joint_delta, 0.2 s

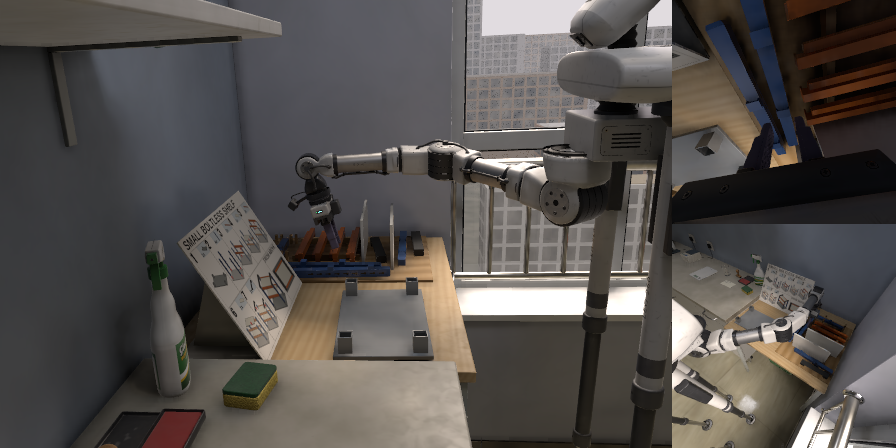R joints 53 97 -96 58 -79 105 6, 785 -265 93, -28 1 -96, -2 -100 0, 30. Torso joints 672. Base. Camera 599 1184 579, 12 -95 -28, -99 -11 -5

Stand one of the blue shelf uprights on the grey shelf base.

R509491496519496488508500 B500500500
